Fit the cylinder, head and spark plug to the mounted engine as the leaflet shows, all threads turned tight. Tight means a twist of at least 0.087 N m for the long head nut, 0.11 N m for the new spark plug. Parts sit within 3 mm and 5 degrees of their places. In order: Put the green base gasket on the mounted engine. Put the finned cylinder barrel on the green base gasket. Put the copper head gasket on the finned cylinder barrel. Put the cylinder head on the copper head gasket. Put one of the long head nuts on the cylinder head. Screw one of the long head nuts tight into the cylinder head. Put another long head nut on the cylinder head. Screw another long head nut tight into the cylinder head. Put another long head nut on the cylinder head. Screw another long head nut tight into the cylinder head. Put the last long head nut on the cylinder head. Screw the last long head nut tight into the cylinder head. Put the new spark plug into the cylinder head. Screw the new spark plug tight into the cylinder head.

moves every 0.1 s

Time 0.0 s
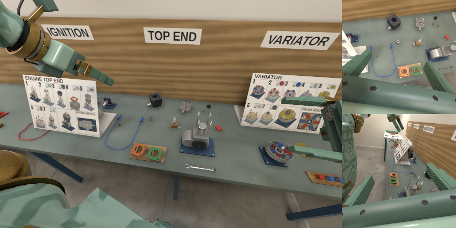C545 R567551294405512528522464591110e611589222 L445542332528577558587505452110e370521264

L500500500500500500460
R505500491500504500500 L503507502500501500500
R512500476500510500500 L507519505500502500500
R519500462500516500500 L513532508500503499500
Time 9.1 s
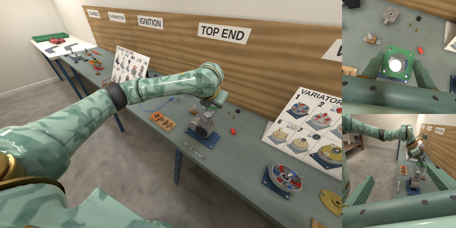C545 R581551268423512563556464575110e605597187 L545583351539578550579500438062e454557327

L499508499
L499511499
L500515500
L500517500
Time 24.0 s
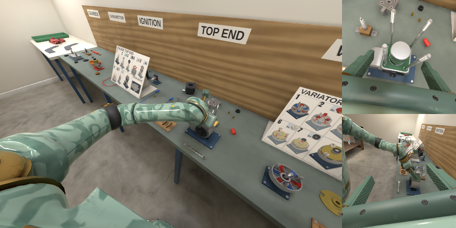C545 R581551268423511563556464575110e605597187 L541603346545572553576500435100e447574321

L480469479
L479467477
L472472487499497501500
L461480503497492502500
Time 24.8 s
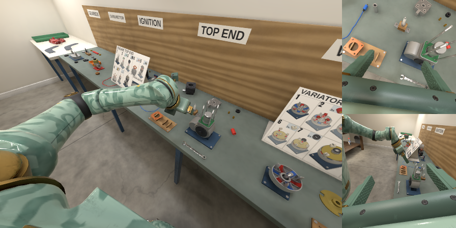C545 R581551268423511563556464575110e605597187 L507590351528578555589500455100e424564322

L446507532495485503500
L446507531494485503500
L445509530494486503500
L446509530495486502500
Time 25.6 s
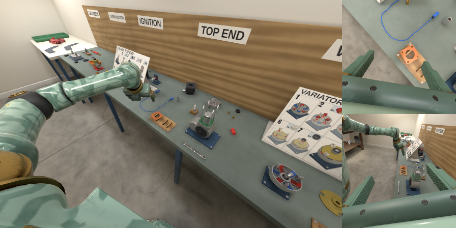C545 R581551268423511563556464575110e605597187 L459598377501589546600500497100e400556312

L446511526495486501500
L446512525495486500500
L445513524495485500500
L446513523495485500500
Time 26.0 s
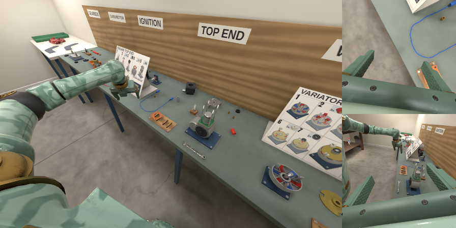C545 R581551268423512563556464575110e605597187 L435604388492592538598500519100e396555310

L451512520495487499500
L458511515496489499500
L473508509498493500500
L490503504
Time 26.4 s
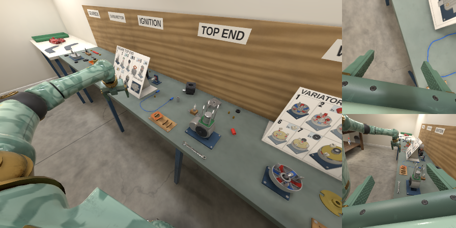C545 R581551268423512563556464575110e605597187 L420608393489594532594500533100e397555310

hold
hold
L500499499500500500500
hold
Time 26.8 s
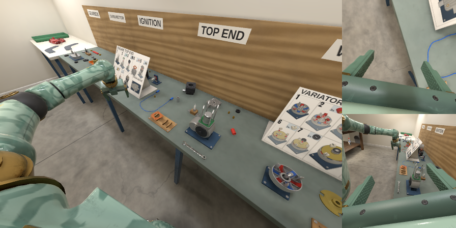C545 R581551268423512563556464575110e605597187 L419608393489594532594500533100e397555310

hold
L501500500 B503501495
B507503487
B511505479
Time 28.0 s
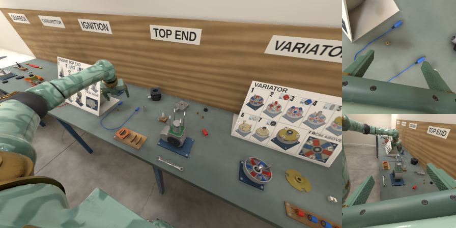C545 R581551268423512563556464575110e605597188 L420608394489594532595500533100e397555310

B528511447
B527510449
B525510453
B522509458
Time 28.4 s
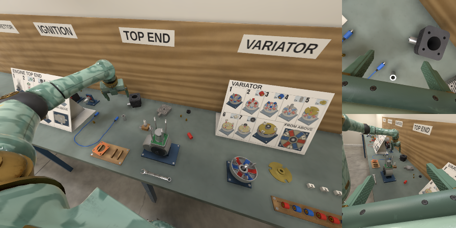C545 R581551268423512563556464575110e605597187 L420608393489594532594501533100e397555310

B519508464
B516506470
B512505478
B507503486
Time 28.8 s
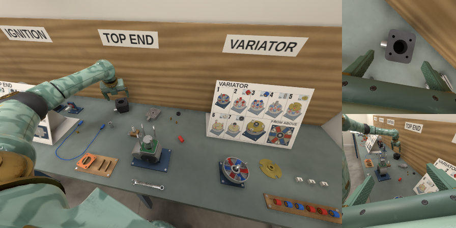C545 R581551268423512563556464575110e605597187 L420608393488594532594501533100e396555309

B503501494
hold
hold
hold
hold
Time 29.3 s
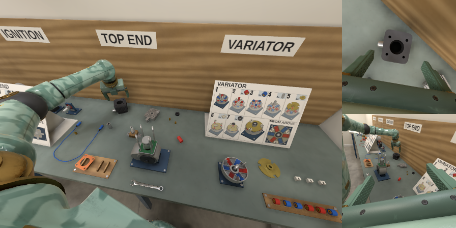C545 R581551268423512563556464575110e605597187 L420608394489594532594500533100e397555310

L496510502500499500500
L492521505500498500500
L493526508501498500500
L495527508
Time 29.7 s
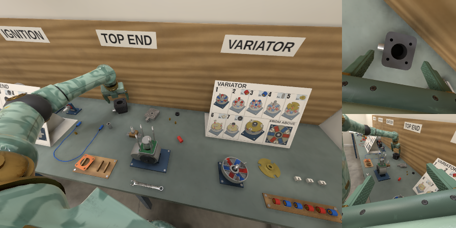C545 R581551268423512563556464575110e605597187 L417616396488594532594500535100e399558311

L496525508
L497522507
L497518506500499500500
L498514505
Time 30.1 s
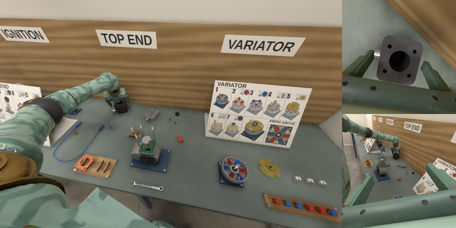C545 R581551268423512563556464575110e605597187 L416626399488594532594500535100e404562313

L500507502
hold
L500499500
hold
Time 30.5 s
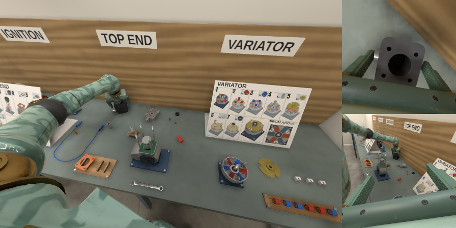C545 R581551268423512563556464575110e605597187 L416628400488594532593500536100e405563313

L500500500
L500500499500501500460
L500499499500501500460
L500499500500500500460
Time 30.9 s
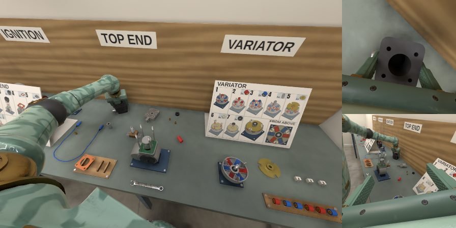C545 R581551268423512563556464575110e605597187 L416628400488594532594500535074e405563313

L500499500500499500490
L500499500500500500490
L500499500500500500490
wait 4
L501486499500496500500
L502471498500492500500
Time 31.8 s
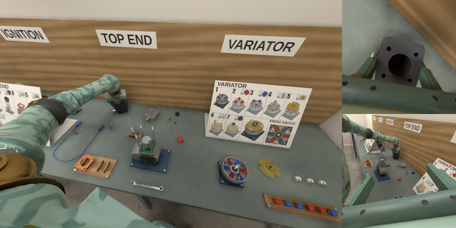C545 R581551268423512563556464575110e606597187 L416627399487594531593501537074e405563313

L506456495501486500500
L510446491501480500500
L513443490501478500500
L513446490501478500500
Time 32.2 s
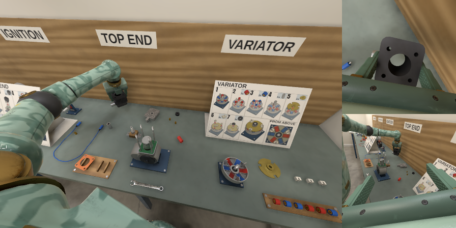C545 R581551268423512563556464575110e605597187 L420608396479594526579501561074e404557315

L514449489501477500500
L515449488501477501500
L517449488501478501500
L518450487501478500500
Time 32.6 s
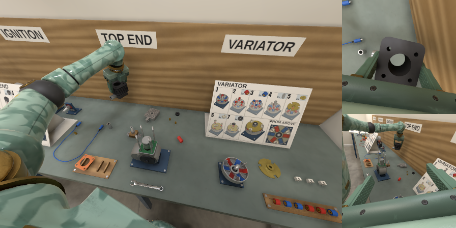C545 R581551268423512563556464575110e605597187 L426588391471594517554501584074e408550319

L521452485501477500500
L522455484501478501500
L522464485501482501500e512468506
L519474487501486500500e508471503
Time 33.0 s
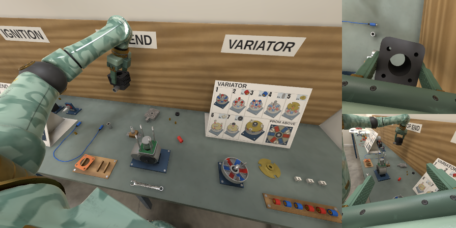C545 R581551268423512563556464575110e605597187 L434573385467594508528501596074e414538323

L511484492501492500500e505484501
L504491497e502493500
Le500496499
hold
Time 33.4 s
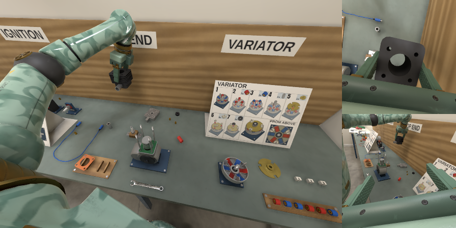C545 R581551268423512563556464575110e605597187 L438570383467594506518501598074e415534323

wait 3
L500495498
hold
hold
L501495498
hold
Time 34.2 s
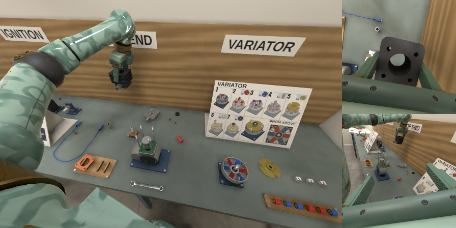C545 R581551268423512563556464575110e605597187 L438569382467594506518501598074e415534323

hold
B499498500
B497493500
B494486500
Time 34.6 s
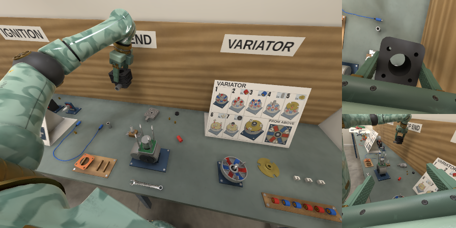C545 R581551268423512563556464575110e605597187 L438569382467594506518501598074e415534323

B491478500
B487472500
B485466501
B483461501
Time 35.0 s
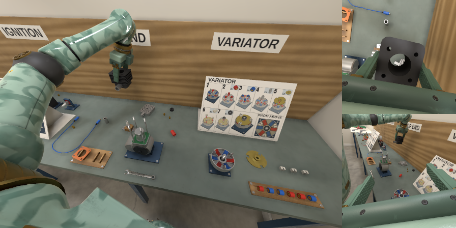C545 R581551268423512563556464575110e604597189 L438569382467594506518501598074e414534324

B482458501
B481456500
B480455501
B480455501
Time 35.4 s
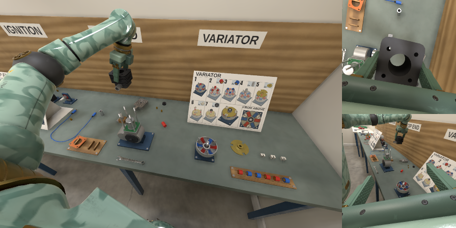C545 R581551268423512563556464575110e603597189 L438569382467594506518501598074e413534325

B481457501
B483460500
B485464500
B487470500
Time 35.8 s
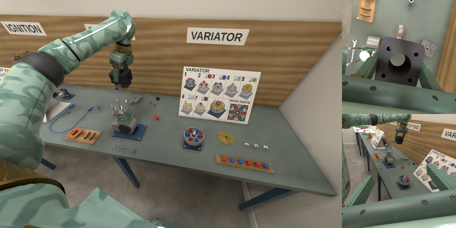C545 R581551268423512563556464575110e604597189 L438569382467594506518500598074e413534324

B489476501
B492483501
B496490500
hold
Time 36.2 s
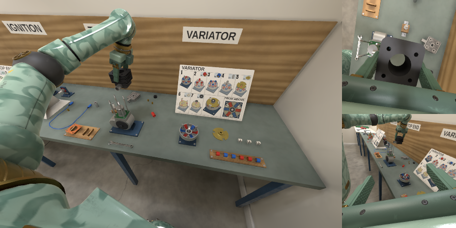C545 R581551268423511563556464575110e605597188 L438569382467594506518500598074e414534323

hold
hold
hold
hold
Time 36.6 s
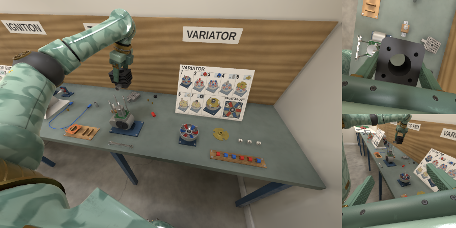C545 R581551268423512563556464575110e605597187 L438569382467594506518501598074e415534323

hold
hold
hold
hold
L498495486
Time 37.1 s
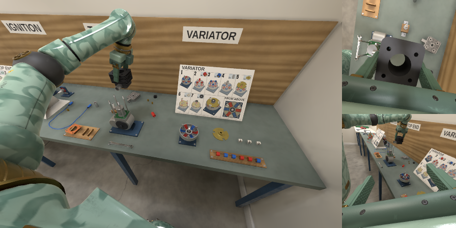C545 R581551268423512563556464575110e605597187 L438569382467594506518500598074e415534323

L495496473e476487487
L493496468e474485485
L493497469500499500500e477491486
L495499471e481497488
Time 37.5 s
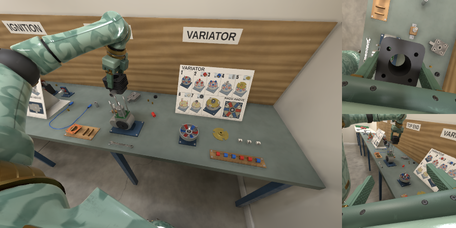C545 R581551268423512563556464575110e605598187 L436570371467594506518500598074e404530317

L496500475e481498487
L496501478e486499490
L497503482e489502492
L499501491e495499496
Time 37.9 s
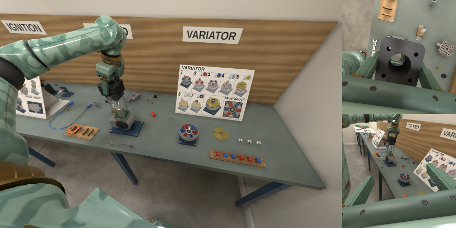C545 R581551268423512563556464575110e606597187 L434572361467594506518500598074e398531312

L500498497
hold
hold
L501499499
L501502499
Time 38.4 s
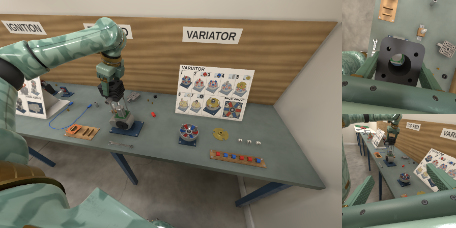C545 R581551268423512563556464575110e605597187 L434573361467594506518500598074e397531312

L501505498
L501508498
L501512499
L501515499
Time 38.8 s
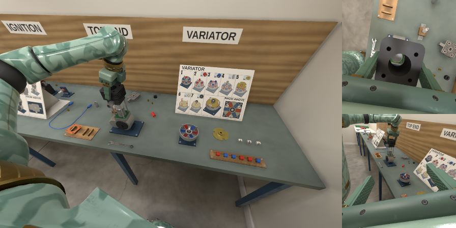C545 R581551268423512563556464575110e605597187 L434579361467594506518500598074e397534312

L500516498
L500516498
L501516498
L501516498
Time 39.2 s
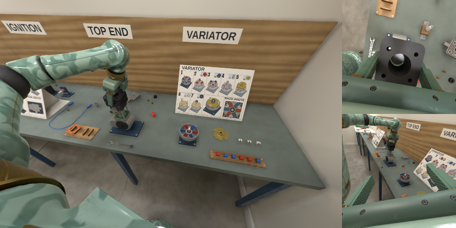C545 R581551268423512563556464575110e605597187 L434587361466594506518500598074e397537312

L501516498
L501516498
L501516498
L501516498
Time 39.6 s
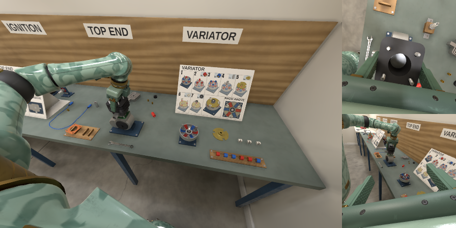C545 R581551268423512563556464575110e605597187 L434597361466594506517500598074e397541312

L501511498
L501506498
L501501498
hold
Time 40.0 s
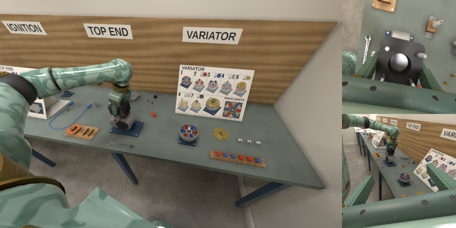C545 R581551268423512563556464575110e605597187 L434601361466594506518500598074e397542312

hold
L501496499
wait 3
L500499499500500500514
hold
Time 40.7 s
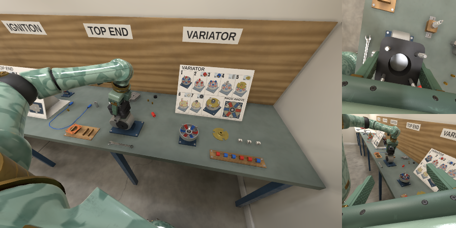C545 R581551268423512563556464575110e605597187 L434601361466594506518500598074e397542312

hold
hold
hold
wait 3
L499500500
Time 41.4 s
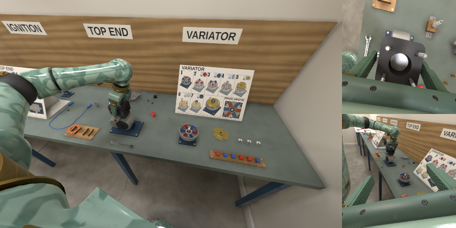C545 R581551268423512563556464575110e605598187 L434601361466594506518500598088e397542313

L499501500
hold
hold
L504491499
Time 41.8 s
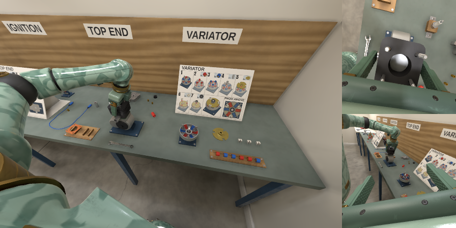C545 R581551268423512563556464575110e605598187 L433601361466594506518500598088e397542312

L508481497
L511472497
L510466497
L503459497500500501500
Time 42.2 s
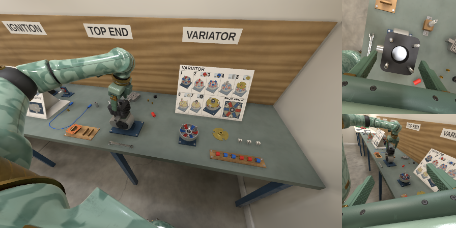C545 R581551268423512563556464575110e605598187 L438590360466594506518500598088e399538314

L492455496500502503500
L473466494501503504500
L456484492501503505500
L449505493501503506500
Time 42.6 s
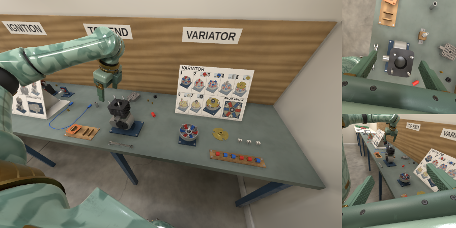C545 R581551268423511563556464575110e605598187 L427576358462592509522500598088e392533309

L449522494501503506500
L452532495501503506500
L454535495501503505500
L455537495502504505500
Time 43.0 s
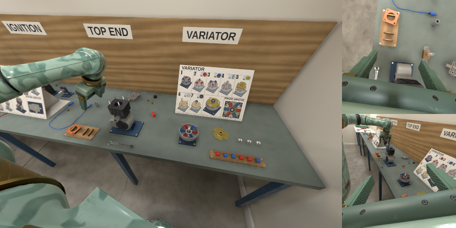C545 R581551268423512563556464575110e605597187 L408586355455589511526500597088e382539296

L456538496502504505500
L457538496502503505500
L458538496502503505500
L458537495502504505500
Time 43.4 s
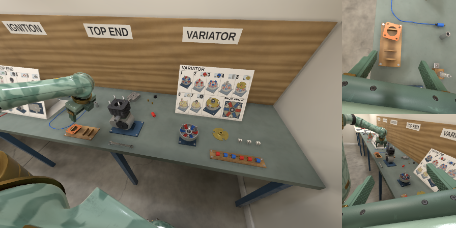C545 R581551268423512563556464575110e605598187 L386605353448584517531500595088e376540287

L458534495502504505500
L463528496502503504500
L471520496502502503500
L485511498
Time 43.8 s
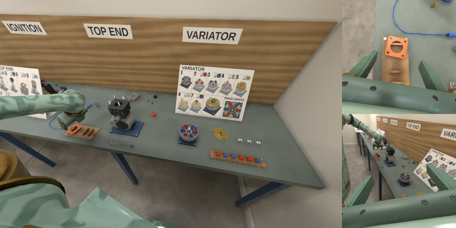C545 R581551268423512563556464575110e605598187 L372617352444580521535500594088e374540283

L496503499
hold
hold
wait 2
L492511502500500500484
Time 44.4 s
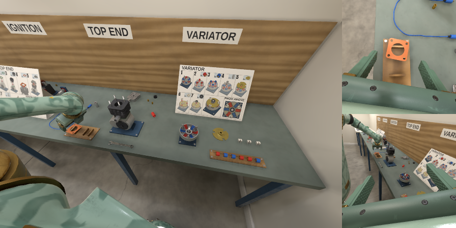C545 R581551268423512563556464575110e605598187 L369619351444580522536500593088e374540283

L484523505
L481528506
L482526506500499500500
L486520505
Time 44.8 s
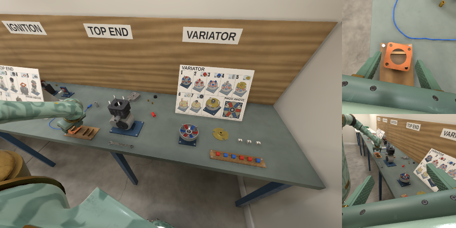C545 R581551268423512563556464575110e605597187 L362629354443580521535500594072e376542287

L490514503
L495507501
L499502500
L500500500
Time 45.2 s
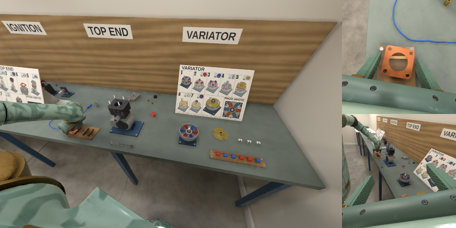C545 R581551268423512563556464575110e605598187 L359633355443580521535500594072e378543290

hold
L500500500500500499495
hold
L500499499
L500499499500500501495
